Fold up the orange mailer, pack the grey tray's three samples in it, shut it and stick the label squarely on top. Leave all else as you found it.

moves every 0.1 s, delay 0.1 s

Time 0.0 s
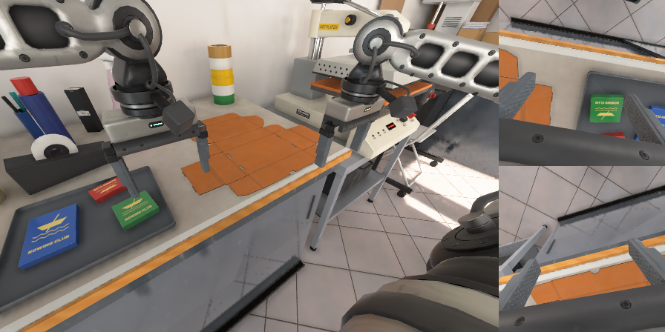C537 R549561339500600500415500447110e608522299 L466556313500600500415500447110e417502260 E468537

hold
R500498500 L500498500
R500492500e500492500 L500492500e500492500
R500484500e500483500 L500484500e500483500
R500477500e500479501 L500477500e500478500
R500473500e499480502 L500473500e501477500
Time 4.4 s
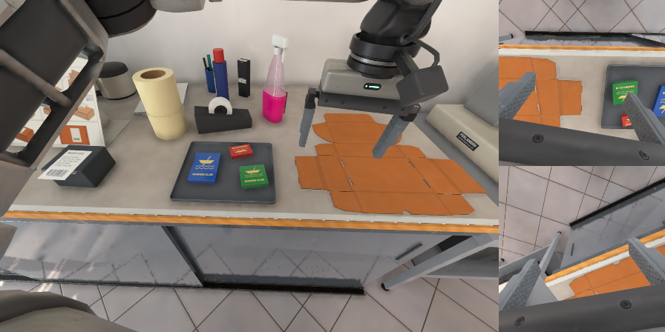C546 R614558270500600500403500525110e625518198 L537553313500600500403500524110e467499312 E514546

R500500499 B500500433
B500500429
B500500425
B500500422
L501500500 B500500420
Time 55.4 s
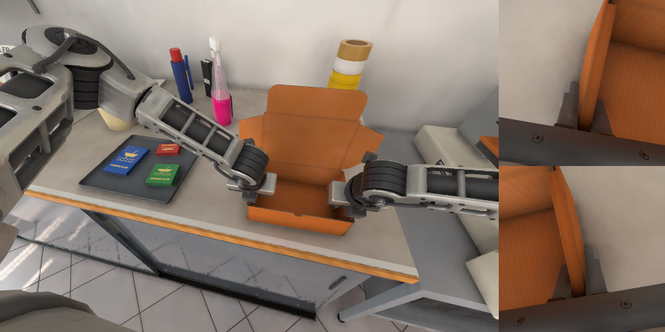C545 R560612323508592538598499482009e612537266 L503612334506592539598501482010e439524321 E514546

hold
hold
R502512503503500498510 L497518505504500501510
R503515503503500498523 L497519505504500501523
R503518502 L497519505
R504520502 L497519506
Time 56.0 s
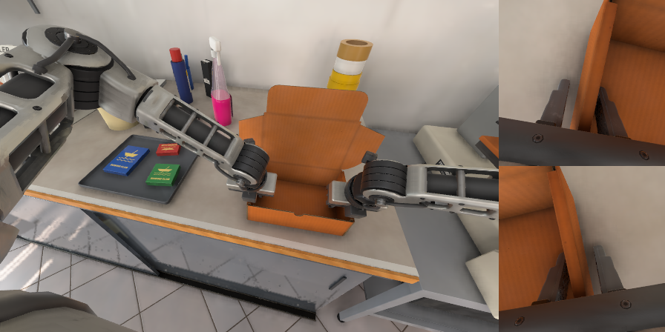C545 R561613323508592538598499482032e613537266 L503613334506592538598501481032e439524322 E514546

R504521503 L497519506
R504517503 L497516506506500501500
R503499503e501497499 L497498506
R503477503 L498476505e496483498
R501456504506500498500 L501456503e495470495
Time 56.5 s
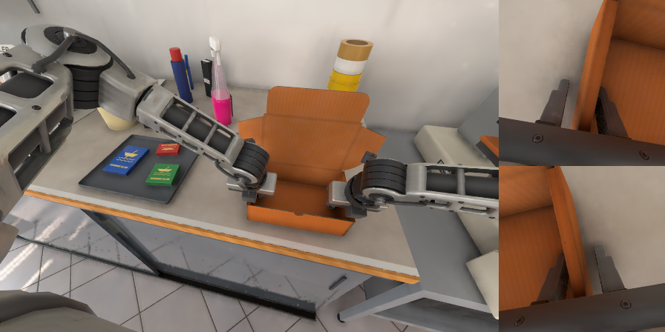C546 R561611322509593536598497482032e613533264 L501611333504592538598503482032e438520320 E514546

R498447500 L500448498504500500508
R500454499502497499500 L493456498501500500500
R502463501500494499500 L485467499498500500523
R504475500498489499500 L471483499495500500500
R506484499496484498500 L459496498493500500519
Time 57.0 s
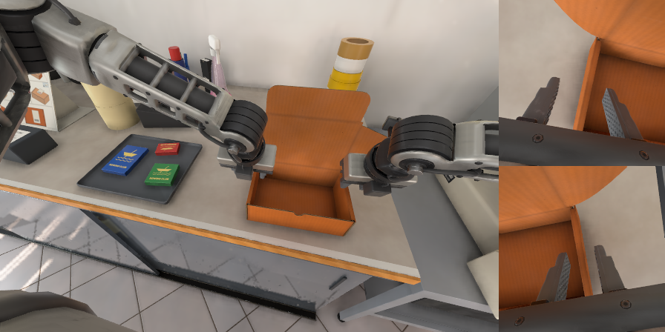C546 R561587322508591540599496488032e616523260 L497588333505592539598503481063e426509315 E514546

R508488499496482498500 L453503499492500500500e452502482
R508488499496482498500 L453504500492501500513
R509489499496482498500 L454503503494501501500
R508489499496482498500 L455504507495500501504
R508489498496483498500 L457505512496500500500
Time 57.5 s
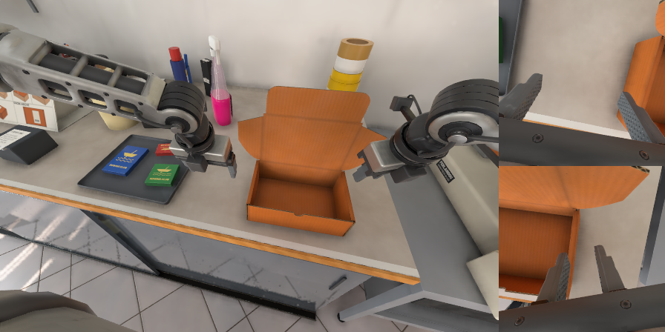C546 R566580322499594534597493522032e619521254 L472589333505596527598501480099e401513303 E514546

R509488498496483497500 L457506516e467523475
R509488499496482497500 L457506518499500501500e473522477
R508489498496482498500 L457507520
R509489498496482498500e501495496 L459506522
R510488498496482498500e501494496 L459507522500500500500
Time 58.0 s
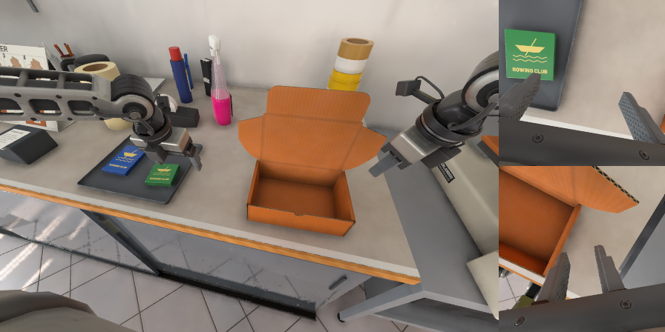C546 R570573321493596526584492554032e620518251 L448592343505597524598500480099e386522290 E514546

R509488498496482498500e500495498 L458507522
R509489498496482498500 L458506521
R509489498496483497500 L459506521
R509488498496483497500 L459506521
R509488498496482498500 L458506521
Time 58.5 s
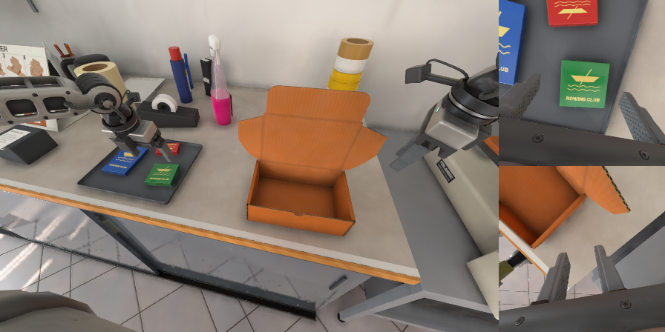C546 R575566320490598516561493579032e620516250 L425595355505597523598500480099e382525284 E514546

R510488498496482498497 L459507520501501500500
R510488498496482498500 L461508518
R509488498496482498500 L462508516
R509488498496482498500 L463509514
R509489498497484497500 L466509511
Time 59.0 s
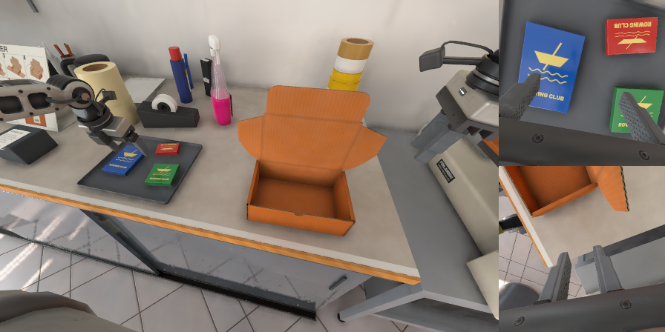C546 R581559318490599505530498595029e619514252 L403599364506597524598499479099e382527284 E514546

R506494499498490498500 L479506506
hold
hold
hold
R500500500 L500500500
